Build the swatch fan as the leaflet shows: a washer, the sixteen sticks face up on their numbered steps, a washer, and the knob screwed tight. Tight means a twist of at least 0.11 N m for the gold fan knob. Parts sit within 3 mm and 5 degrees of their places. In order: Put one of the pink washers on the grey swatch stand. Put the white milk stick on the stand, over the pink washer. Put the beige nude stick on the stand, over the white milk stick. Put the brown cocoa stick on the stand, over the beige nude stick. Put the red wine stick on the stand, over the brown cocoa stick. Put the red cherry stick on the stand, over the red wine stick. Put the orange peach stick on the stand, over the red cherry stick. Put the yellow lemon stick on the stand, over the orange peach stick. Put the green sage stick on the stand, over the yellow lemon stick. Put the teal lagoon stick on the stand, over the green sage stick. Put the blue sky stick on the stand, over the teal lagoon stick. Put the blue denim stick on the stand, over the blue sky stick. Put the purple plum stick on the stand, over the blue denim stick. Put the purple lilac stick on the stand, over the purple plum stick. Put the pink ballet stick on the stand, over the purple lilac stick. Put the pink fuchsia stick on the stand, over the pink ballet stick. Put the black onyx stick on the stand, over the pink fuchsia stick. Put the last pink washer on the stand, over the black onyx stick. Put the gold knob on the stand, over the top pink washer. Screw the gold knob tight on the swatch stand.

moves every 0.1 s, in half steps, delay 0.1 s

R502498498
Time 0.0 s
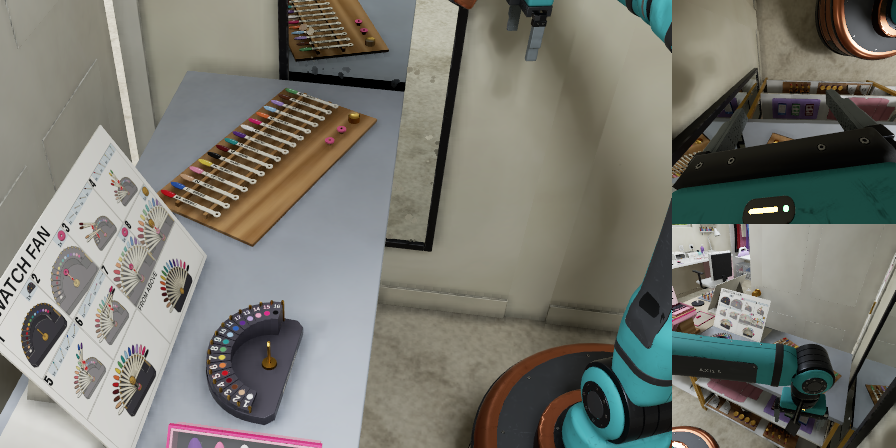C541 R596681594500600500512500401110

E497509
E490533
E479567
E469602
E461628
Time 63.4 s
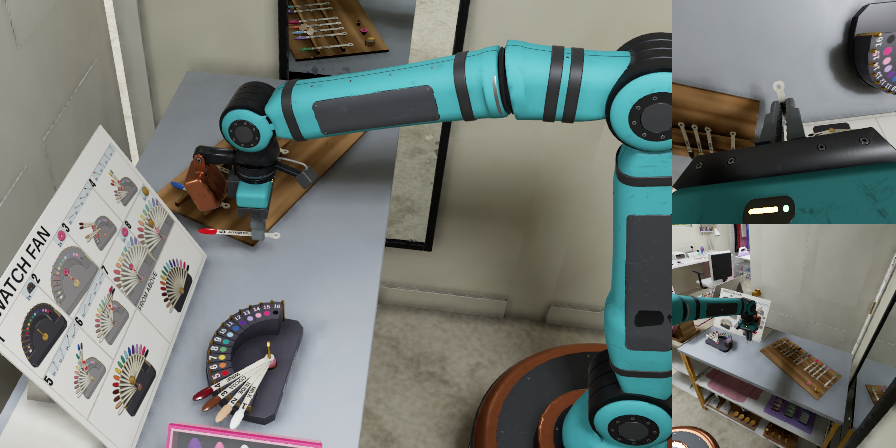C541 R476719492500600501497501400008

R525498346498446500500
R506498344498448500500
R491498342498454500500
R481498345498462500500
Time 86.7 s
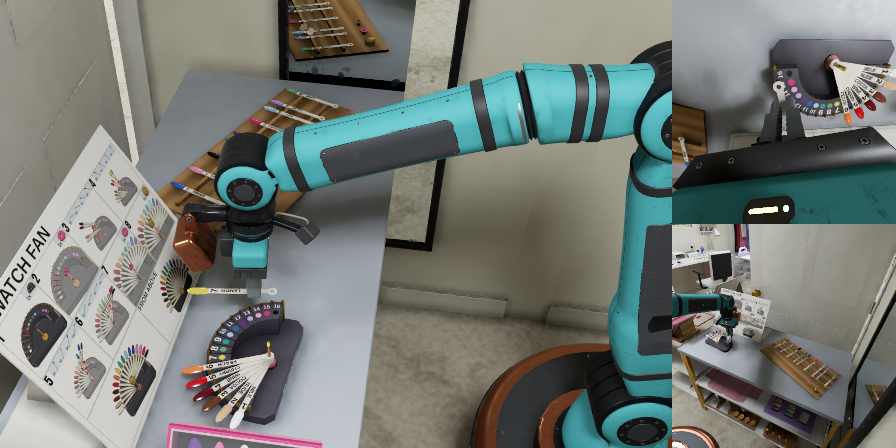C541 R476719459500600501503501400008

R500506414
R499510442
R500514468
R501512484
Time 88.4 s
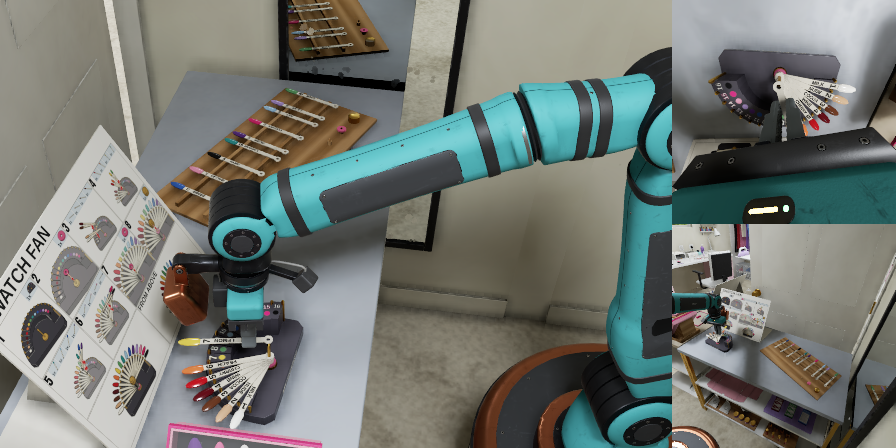C541 R475722441500600500506500400008

R504504500
R502508500
R502510500
R502514500
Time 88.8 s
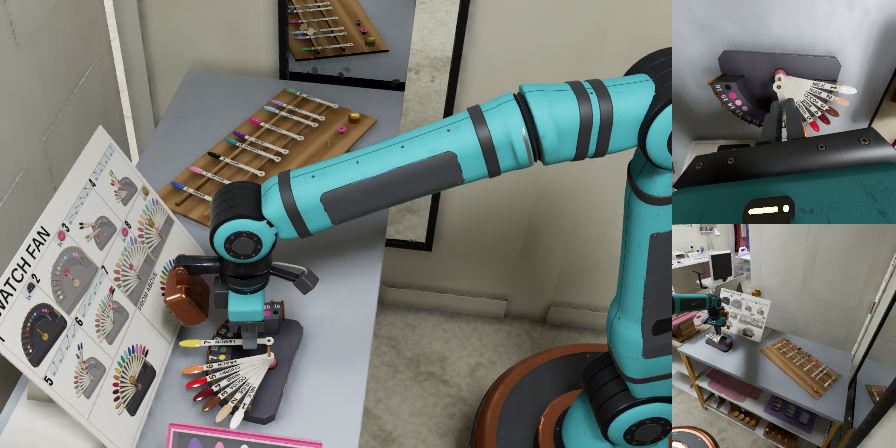C541 R476723441500600500506500400008

R502524500
R502534500
R502536500
R500536500
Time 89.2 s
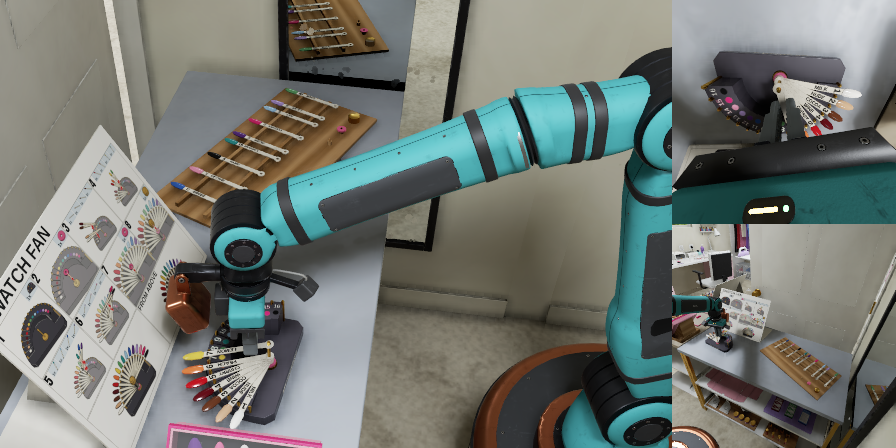C541 R476727441500600500506500400009

R500532500
hold
hold
hold
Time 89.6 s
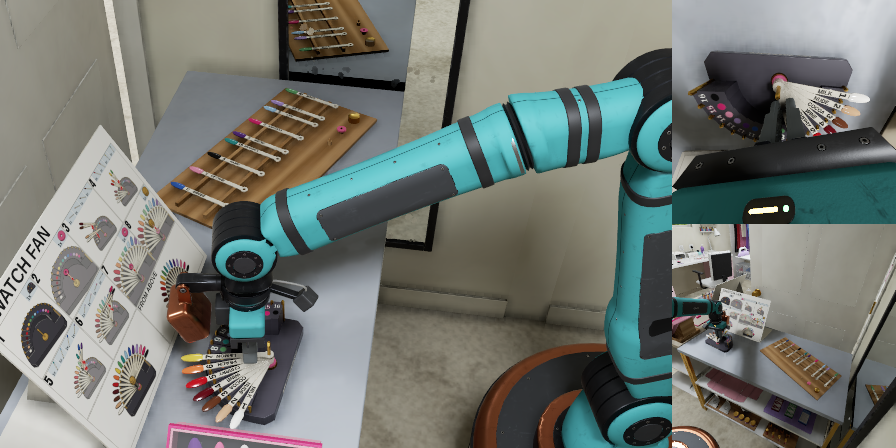C541 R475731441499600500506500400008

hold
R502498500500500498510
R502498500500500500507
hold
R502498500500500500500
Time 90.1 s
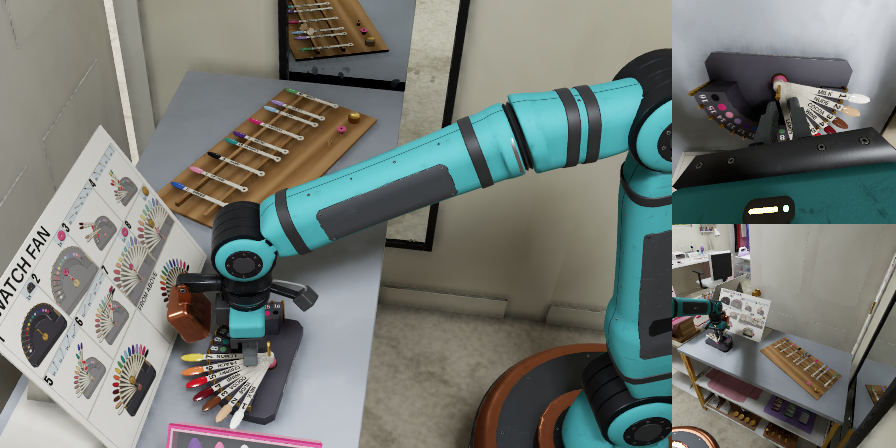C541 R475731441500600500506500400015

R502494500
R502482500
R502464500
R502442506
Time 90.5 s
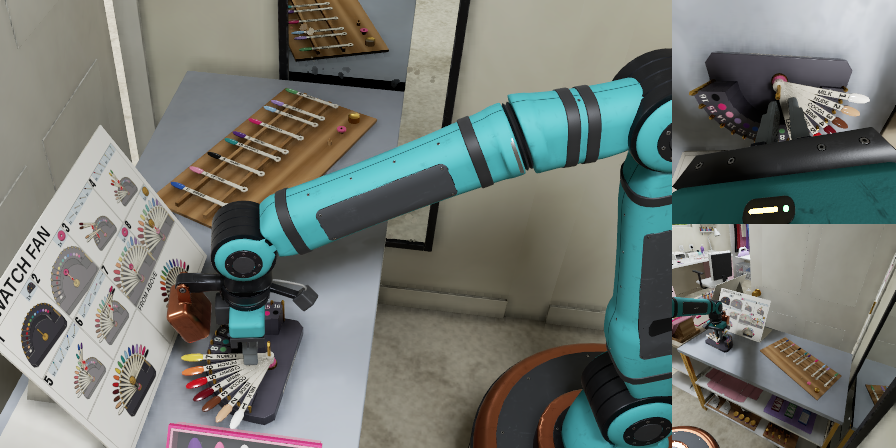C541 R475730441500600500506500400015

R505430516500500500503
R507440549
R513460583
R517482619
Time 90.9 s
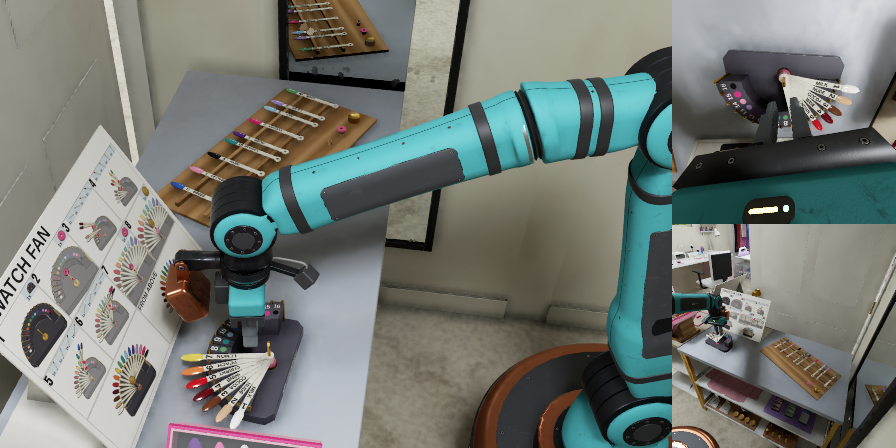C541 R476721443500600500506500400018

R519492641
R522496654
R522498658
R522498660
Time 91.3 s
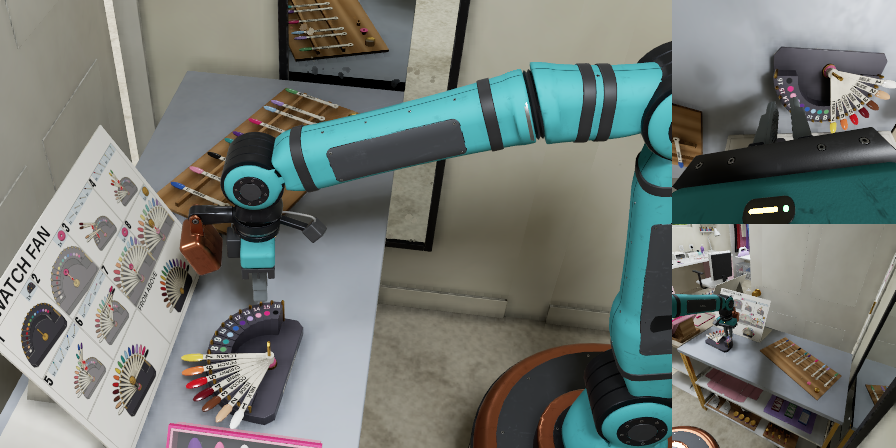C541 R478719465500600499506499400018

R522498660
R522498660
R522498658
R522498658
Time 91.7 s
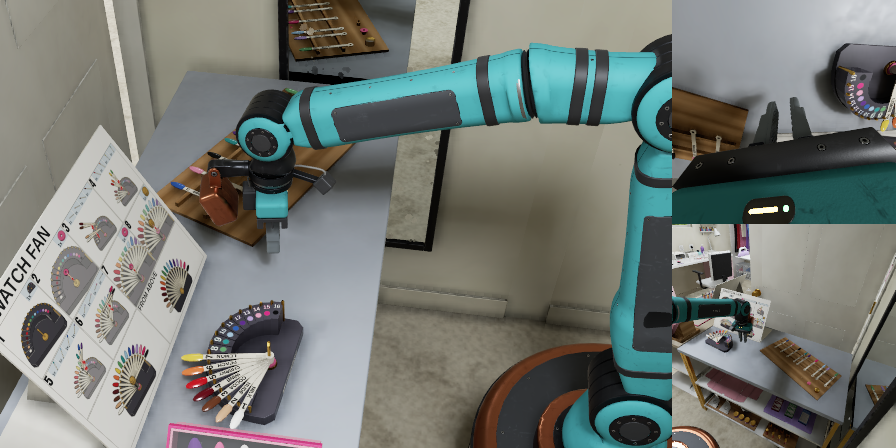C541 R482719492500600499506499400018

R522498658502504500500
R522498660502508500500
R521498657502514500500
R521498659502520500500
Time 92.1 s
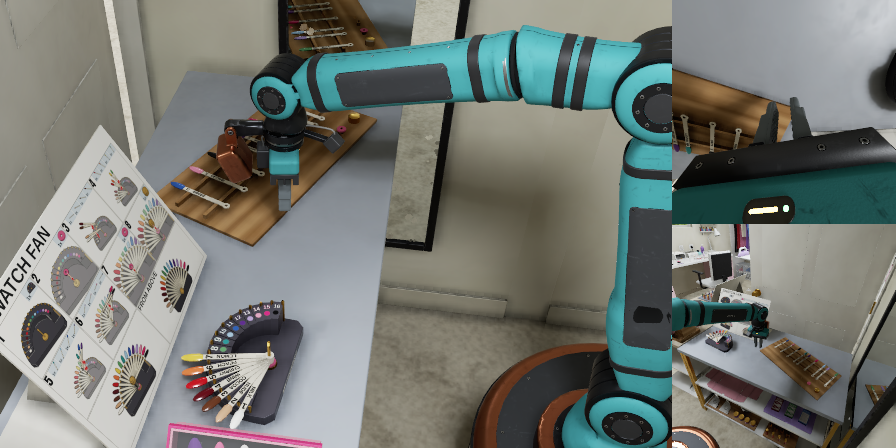C541 R485719518500600499504499400018

R522496659504524500500
R523498660504528500500
R523498657502528500500
R521498657502530500500
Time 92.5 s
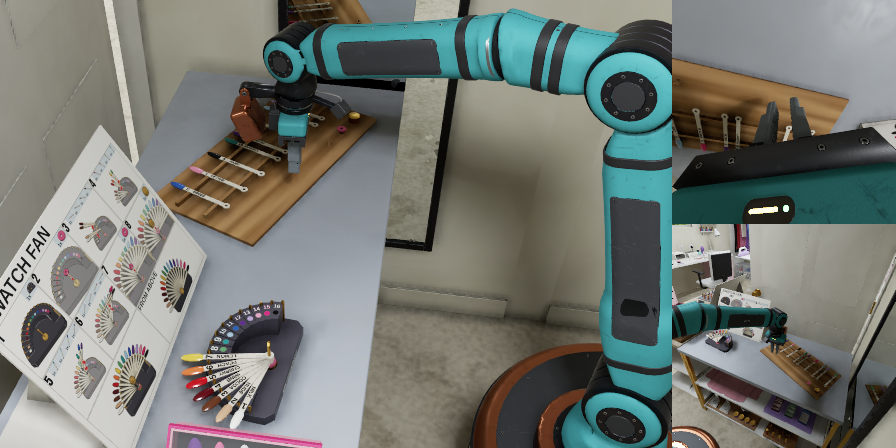C541 R489719545500600499492499400018

R520498659502528500500
R521498659502530500500
R522498659502530500500
R522498657502530499500
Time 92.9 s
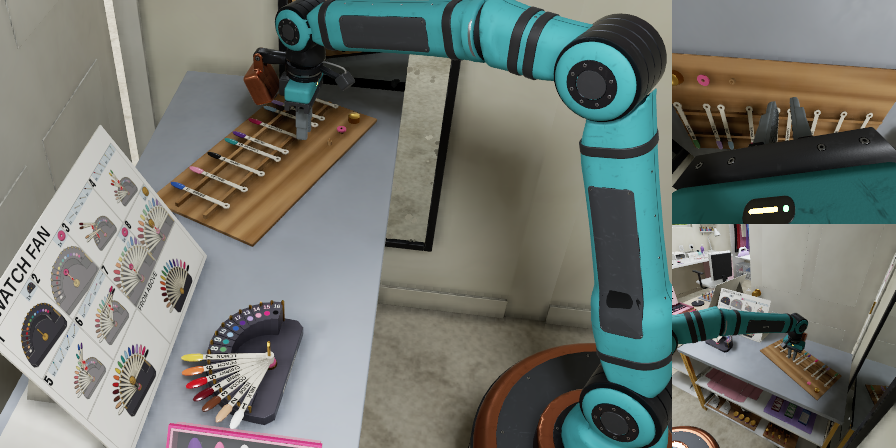C541 R492719572500600499475499403018

R521498657502528499500
R521498658502526499500
R521498658502524499500
R522502650502520499500
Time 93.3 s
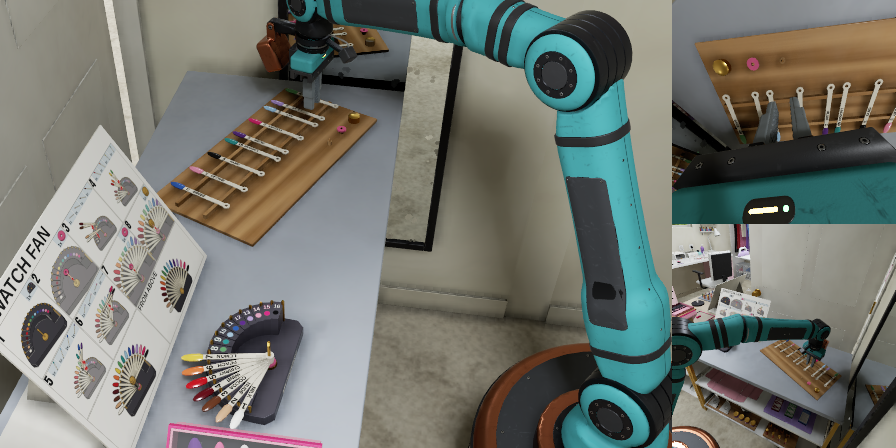C541 R495719599500600499459499409018

R519508638502516499500
R516526602
R508542564
R505548529
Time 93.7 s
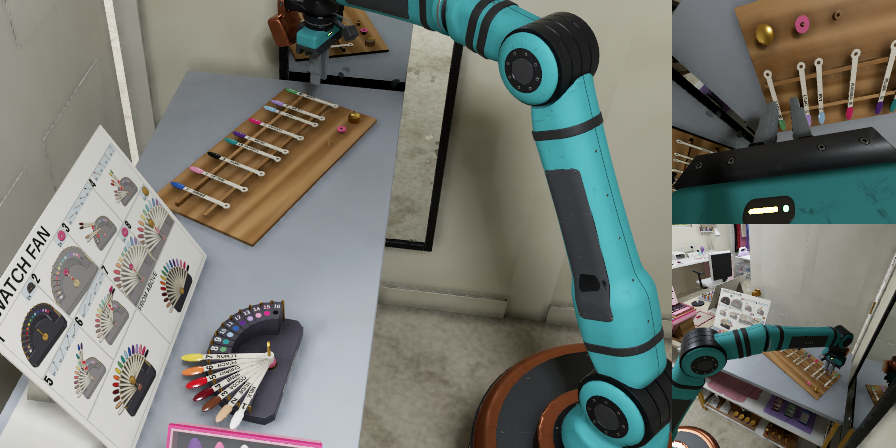C541 R498720623500600499450500413018

R501540509
R503524501
hold
hold
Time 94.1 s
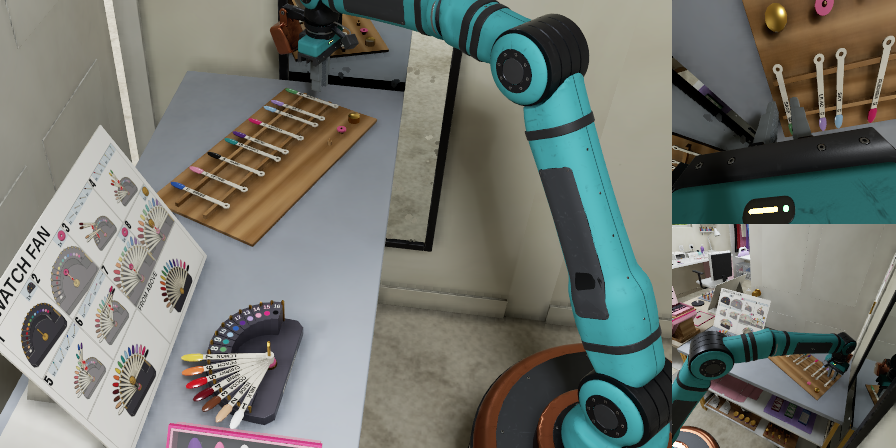C541 R499728626500600500450500414018

R502498499
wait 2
R507504496
R512514493
R517530490
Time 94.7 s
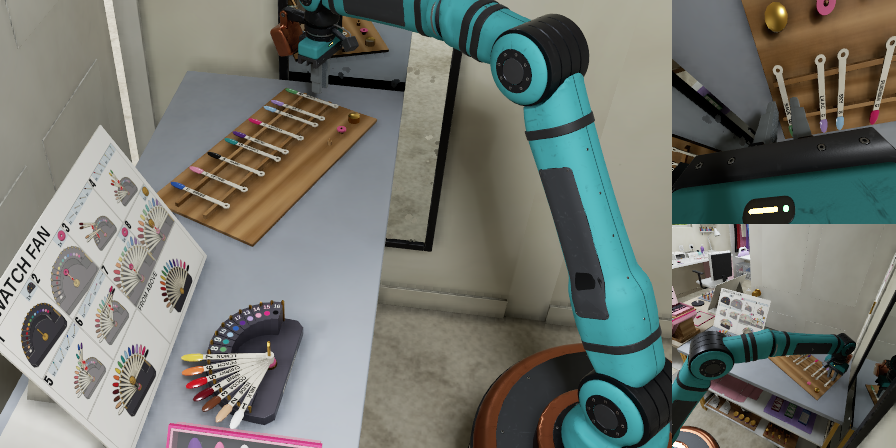C541 R499729626500600500450500414018

R517538490
R511534491
R507524496
hold
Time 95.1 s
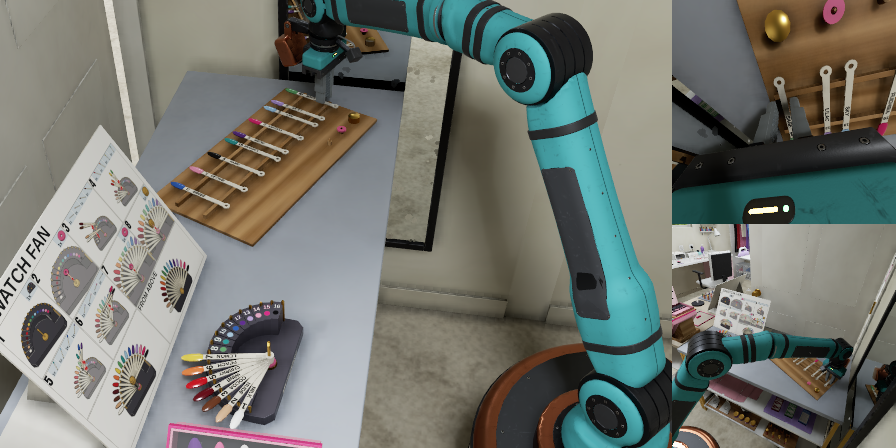C541 R501735625500600500450500414018

R502502499500500500482
R502500499
hold
hold
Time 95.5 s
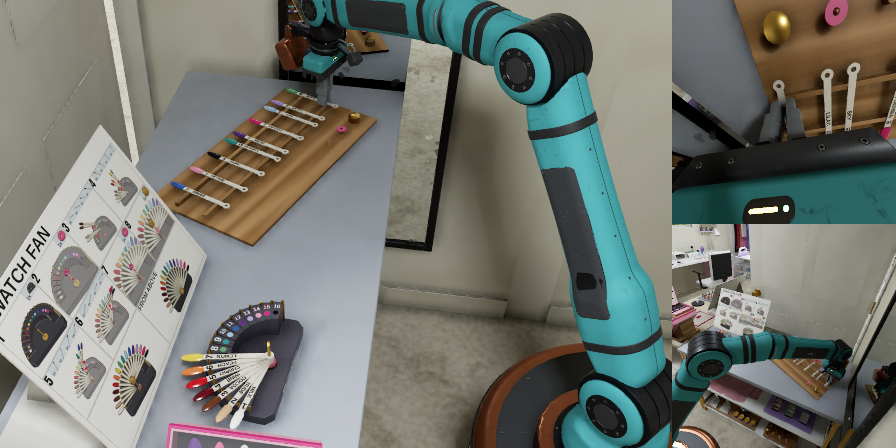C541 R502736625500600500450500414008

R502498499
R502486499
R501468497
R500434488
R498408473
R495408440
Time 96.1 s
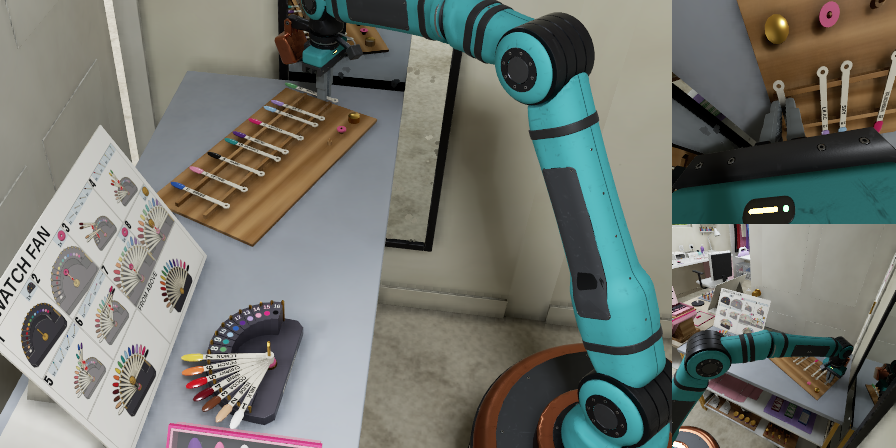C541 R501730624500600500450500414008

R489428409500498500500
R483458376500496500500
R481480356500494500500
R481492345498492501500
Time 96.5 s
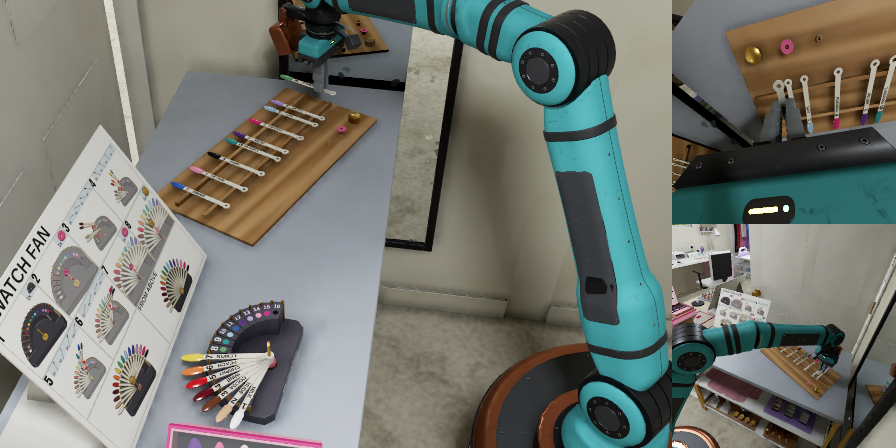C541 R499719609500600500451501413008

R481496343498490501500
R481496344498488501500
R479496344500488500500
R479496343500488500500
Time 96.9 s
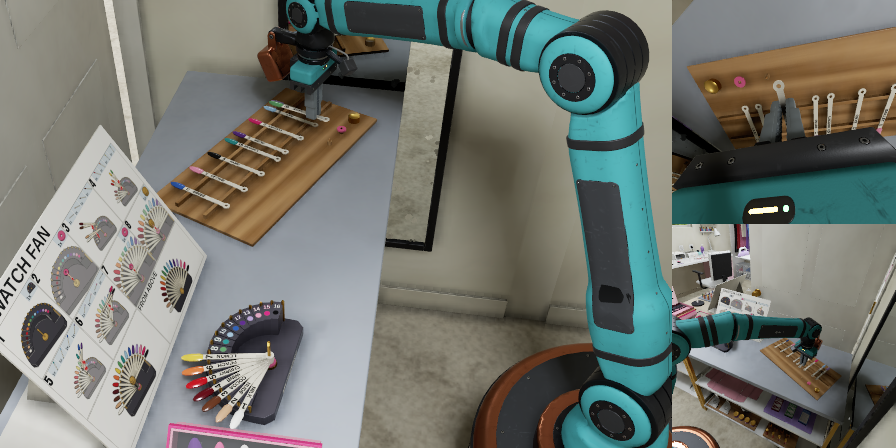C541 R495719579500600501457501410008

R480498343498488501500
R480498344498488501500
R480498343498488501500
R478496342498488501500
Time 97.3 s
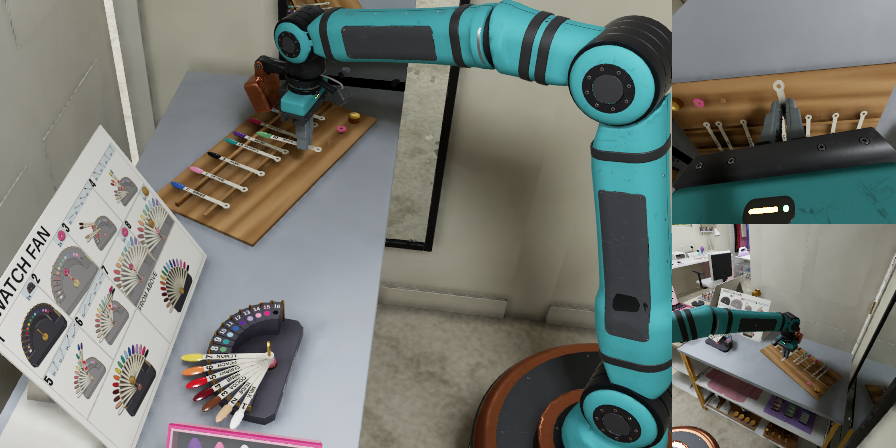C541 R492719556500600501463501407008

R479496343498486501500
R480496343498486501500
R479498344498486501500
R478496343498488501500
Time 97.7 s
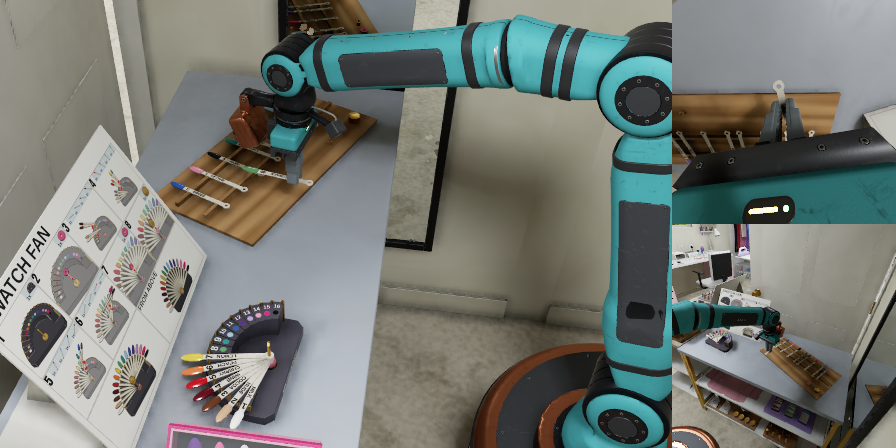C541 R488719530500600501470501405008

R478498344498488501500
R478496342498488501500
R479498342498488501500
R480496342499488502500
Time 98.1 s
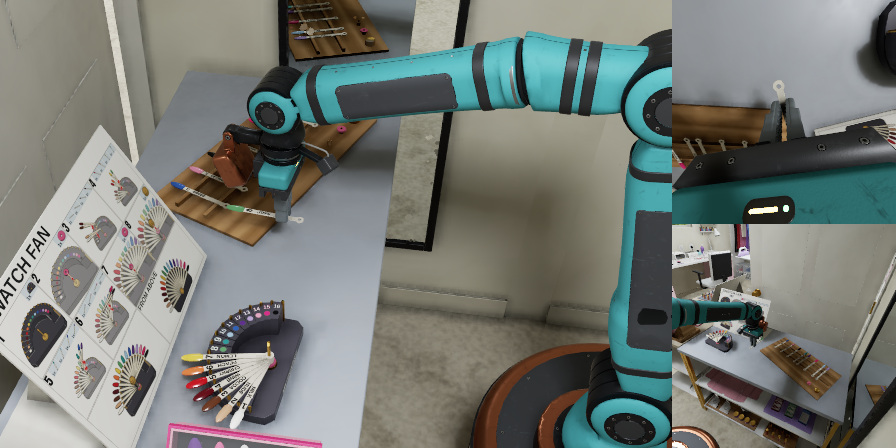C541 R484719504500600500477501403008

R479496343498488502500
R480496343498490500500
R478498343498490500500
R477498344
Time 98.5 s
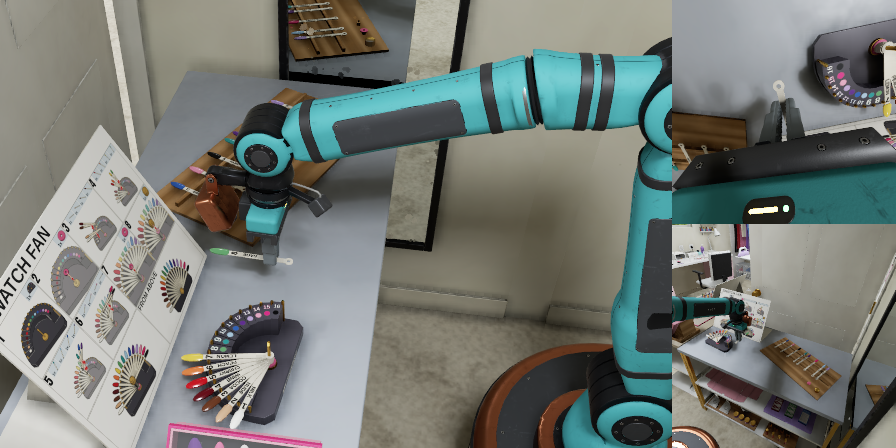C541 R481719477500600501484501401008

R479498345498494500500
R482498361
R483500381
R488504413
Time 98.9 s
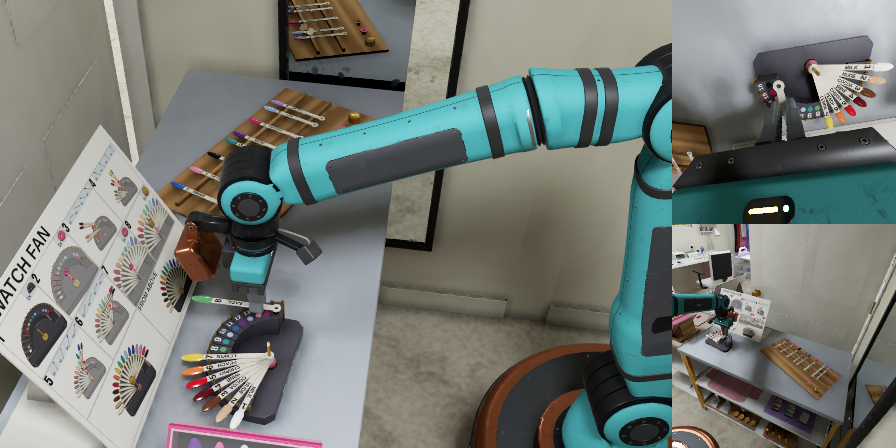C541 R477719452500600501487501401008

R492510441
R496512466
R498512484
R499508494500500500500
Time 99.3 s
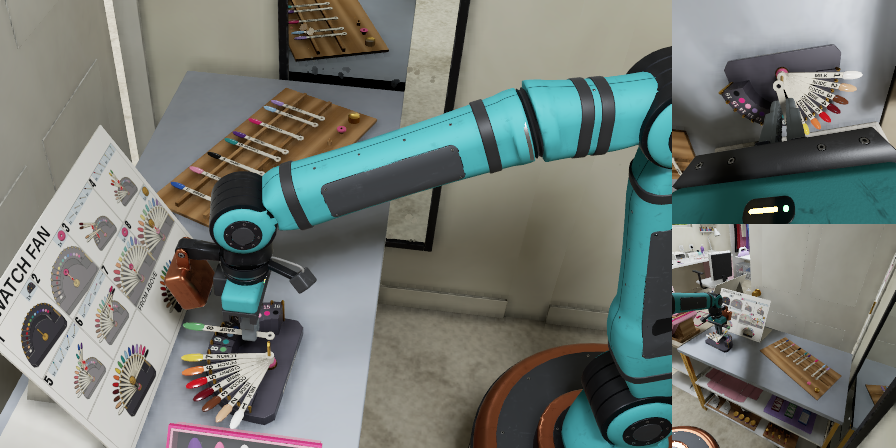C541 R476721442500600500487500401008

hold
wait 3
R500500500
R500506500
R500512500
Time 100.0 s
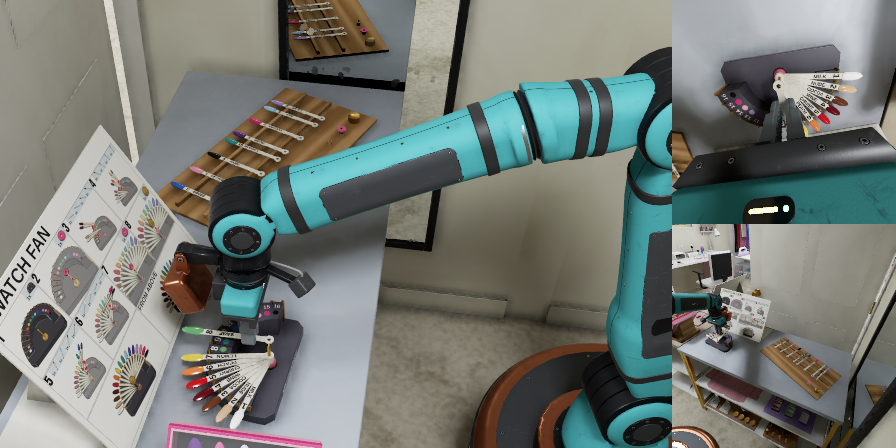C541 R475722442500600500487500401008

R502520500
R502528500
R502536500
R502536500
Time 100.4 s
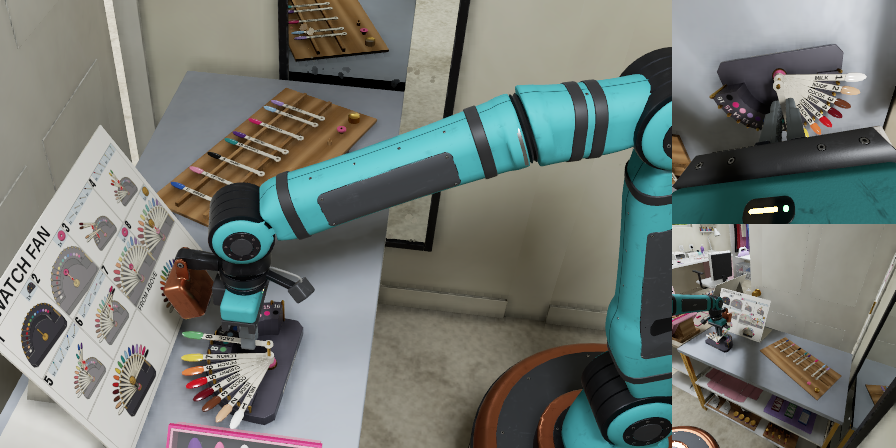C541 R475725442500600500487500401008

R502526500
hold
hold
hold
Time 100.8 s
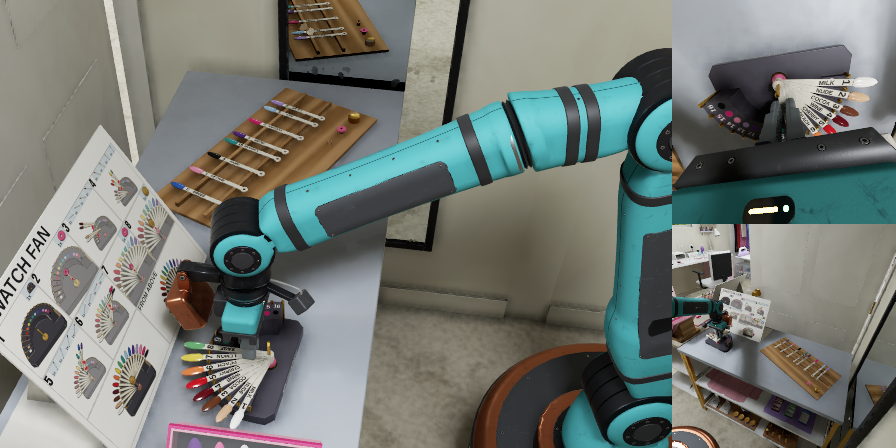C541 R475731442500600500487500401008

R502498500500498500510
R502498500500498500507
hold
hold
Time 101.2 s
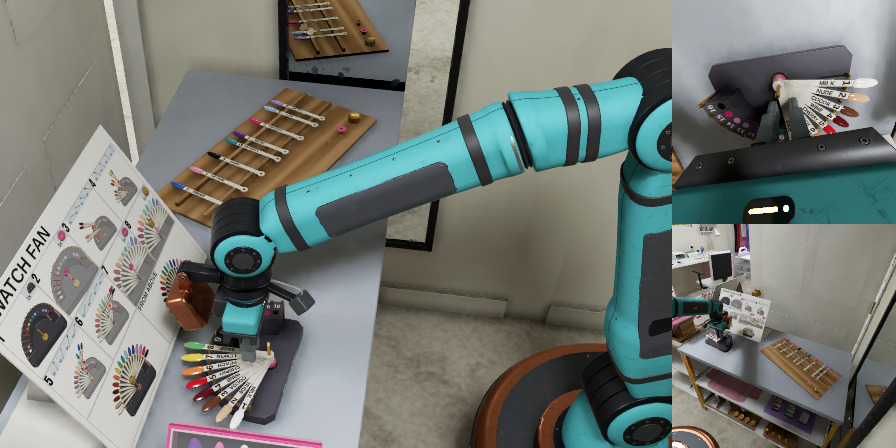C541 R475731442500600500488500401015

R502494500
R502482500
R500466502
R501444508
R500432520500502500503
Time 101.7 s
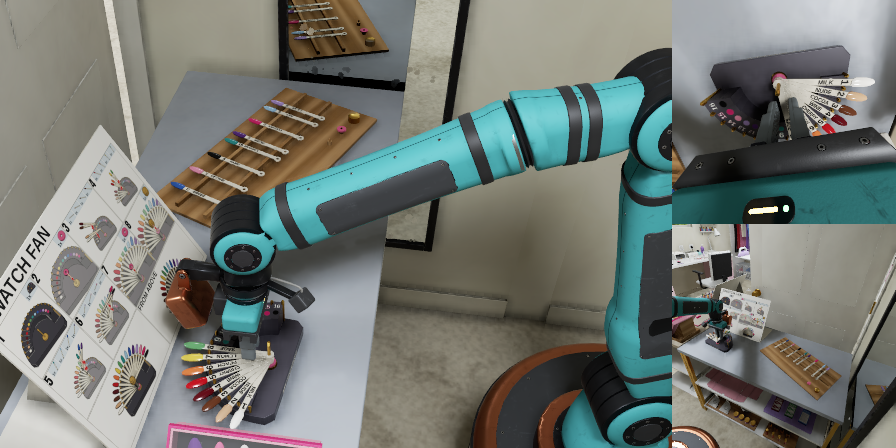C541 R475729442500600500488500401015

R500442552
R499462589500504500500
R496484626500504500500
R495492646500508500500
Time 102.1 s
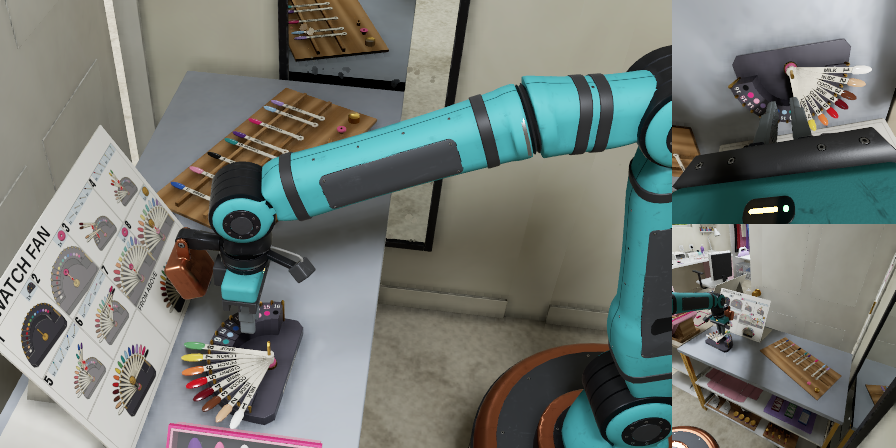C541 R475719449500600500487500401018

R494498656500512500500
R496498660502514500500
R495500661502516500500
R496498660502516500500
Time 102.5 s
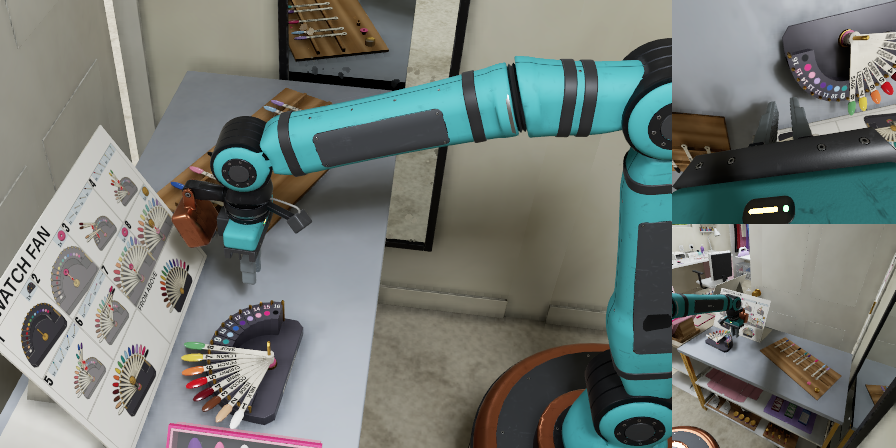C541 R474719474500600499481499402018

R495498659502518502500
R496498660502518501500
R493498659502518501500
R494496661502518499500
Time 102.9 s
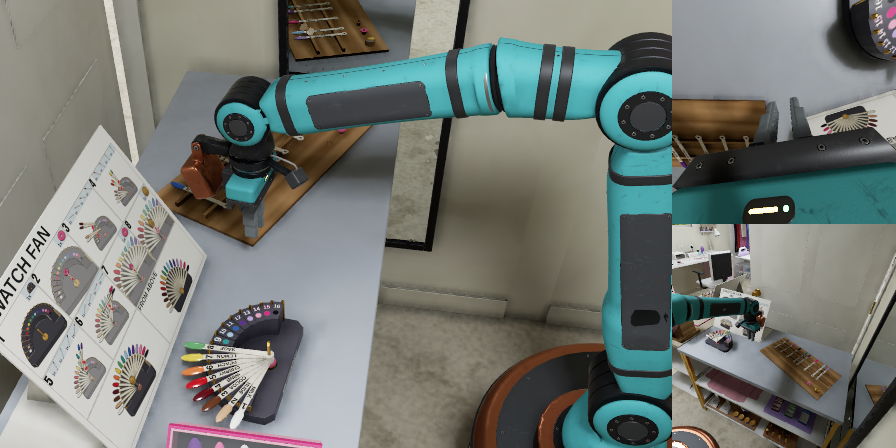C541 R473719501500600499471499404018

R494498660502518499500
R495498659502518499500
R495498659502518499500
R495498658503516501500
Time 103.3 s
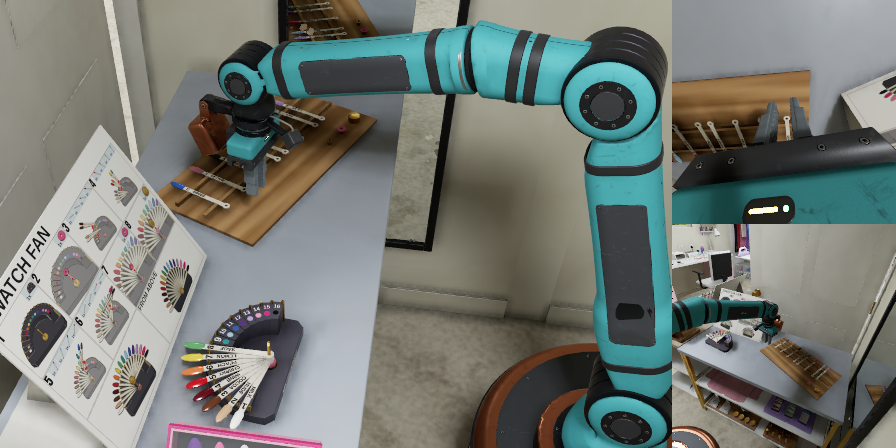C541 R472719528500600499461499408018

R495498660503516501500
R496498657503514501500
R497500652502512499500
R495508639502508499500
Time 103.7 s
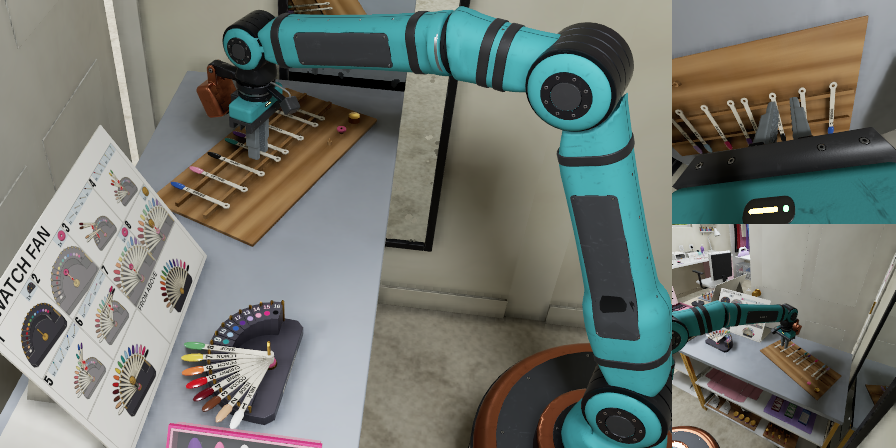C541 R471719555500600499453499412018

R497526605
R498542565
R499546531
R502542511
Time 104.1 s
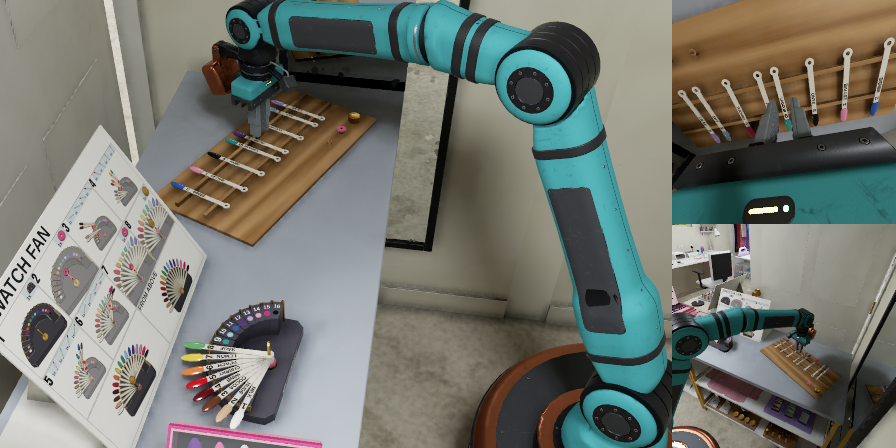C541 R470722575500600499450500414018

R501526502
hold
hold
hold
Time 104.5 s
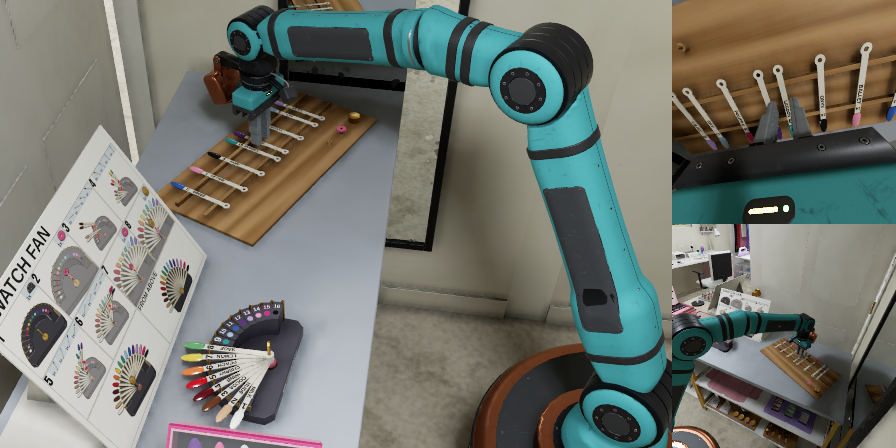C541 R470728576500600500450500414018

hold
hold
hold
R502496496
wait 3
R502496499
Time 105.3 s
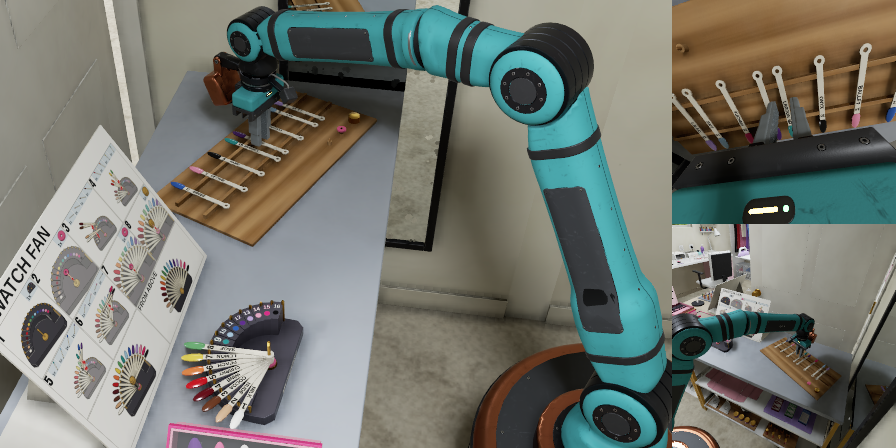C541 R470728576500600500450500414018

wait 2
R507504496
R512514493
R517528490
R516536491
R512534493
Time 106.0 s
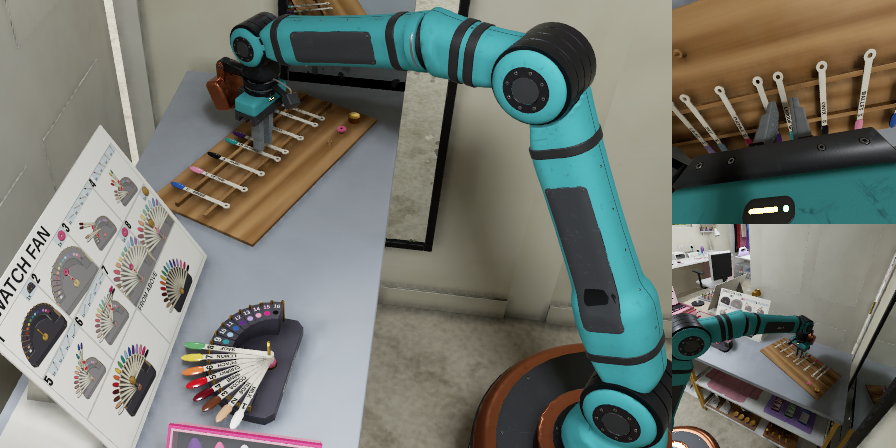C541 R472733575500600500450500414018

R507526496
hold
R503504498500500500482
R502498499
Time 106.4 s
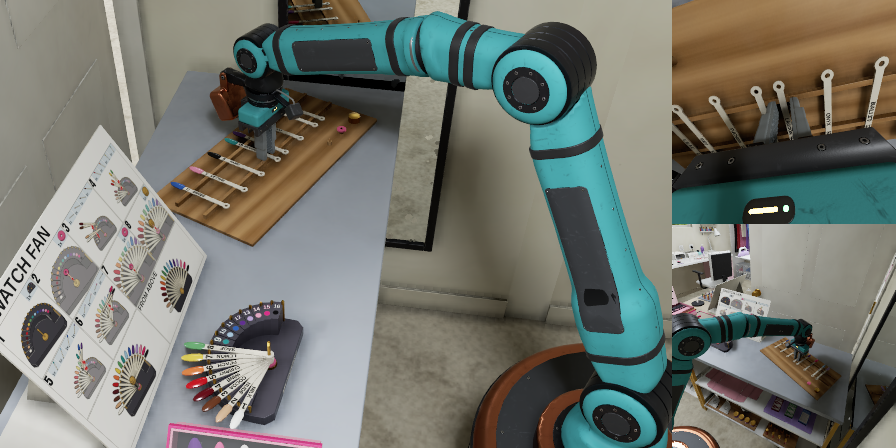C541 R472736575500600500450500414017

hold
hold
R502496499
R502484499
R501466497
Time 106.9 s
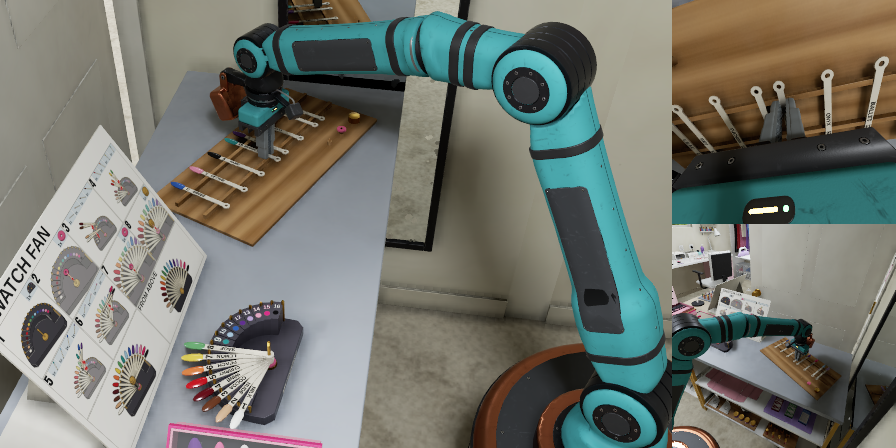C541 R472736575500600500450500414008

R502432487
R503410473
R504410440
R504430407500498500500
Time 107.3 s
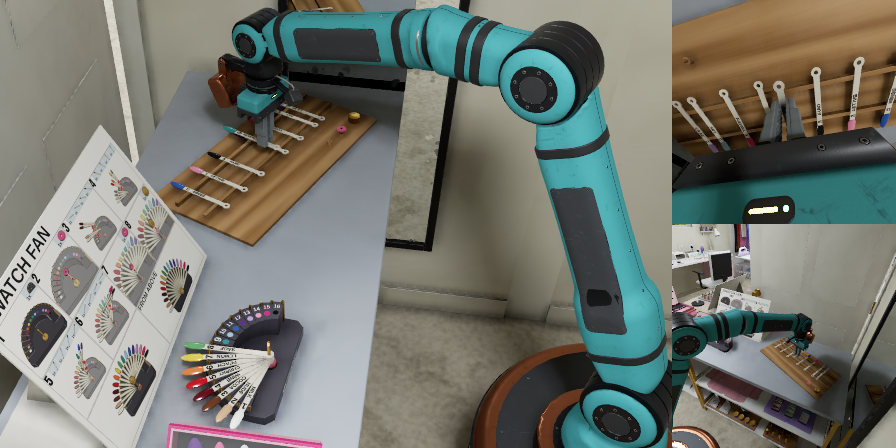C541 R472724571500600500450500414008

R505458374500496500500
R505480354500494500500
R506492345500492500500
R506496343498492501500
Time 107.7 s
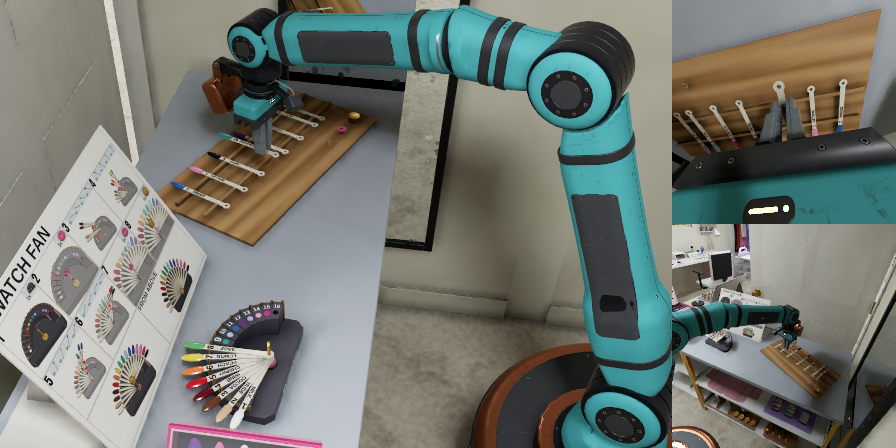C541 R473719552500600501452501412008

R505498342498490501500
R507498342498490501500
R507496342498490501500
R507496341498492501500
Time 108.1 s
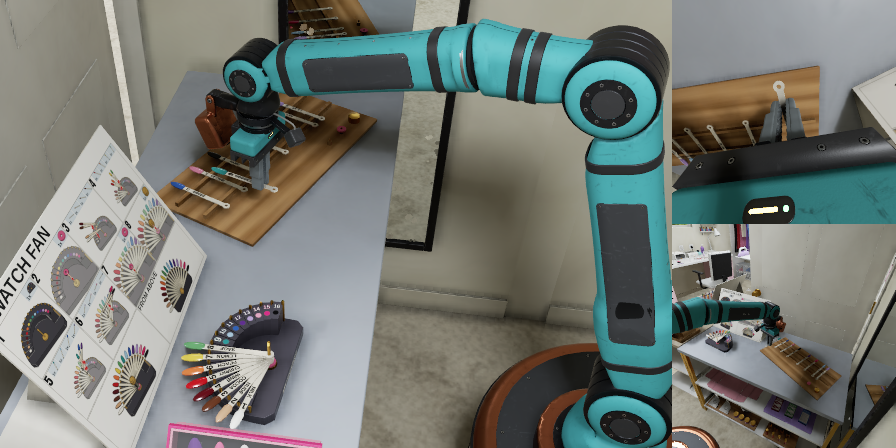C541 R473719525500600501457501410008

R505496343498492501500
R505498342500492500500
R504498343500490500500
R506498341498490501500
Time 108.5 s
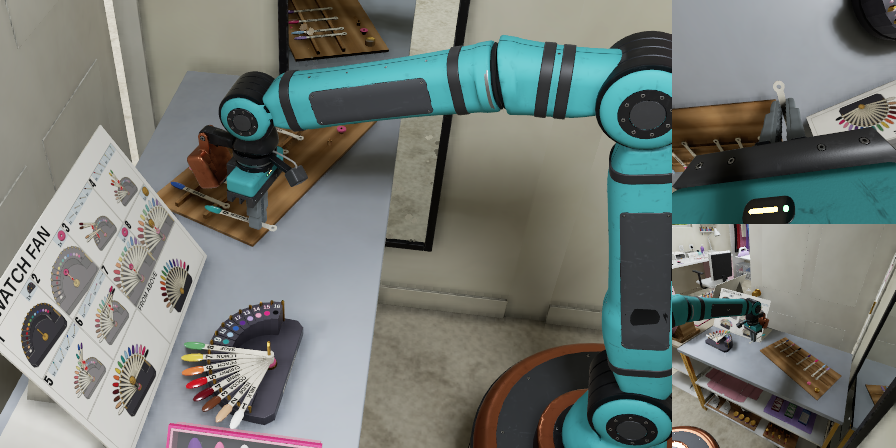C541 R474719499500600501461501408008

R506498342498490501500
R506498341497492499500
R506496342497494499500
R505498345497494499500
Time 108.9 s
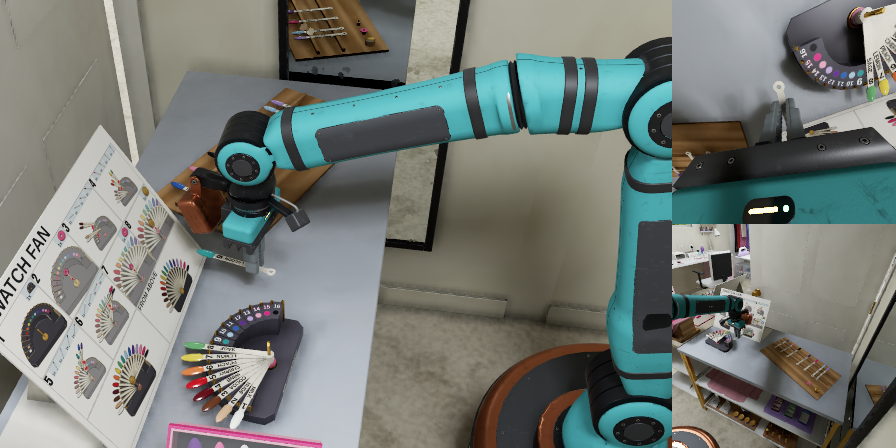C541 R475719469500600501467501406008

R506500360498496501500
R503500380
R502504411
R501508439
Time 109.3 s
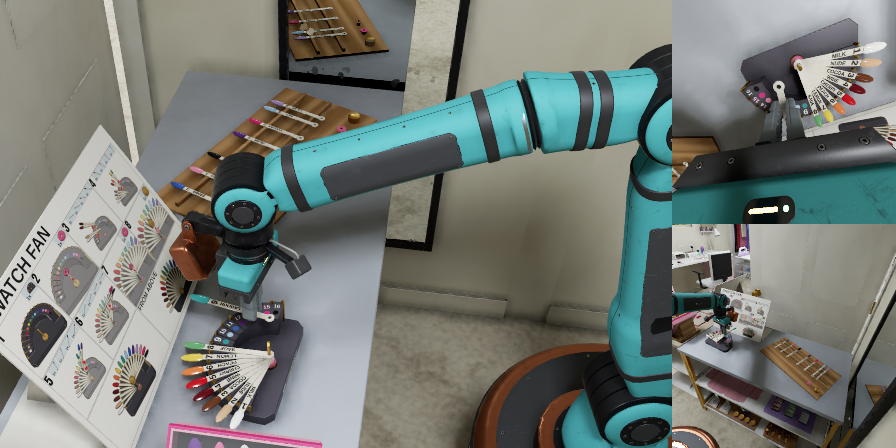C541 R476719449500600501468501405008

R501512466
R501512483
R503508495
hold
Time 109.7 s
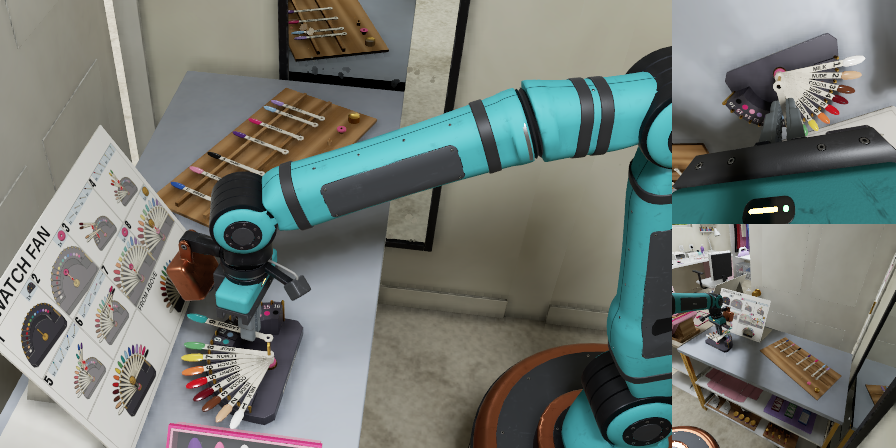C541 R476721443500600500468500405008

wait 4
R501498502
hold
hold
hold
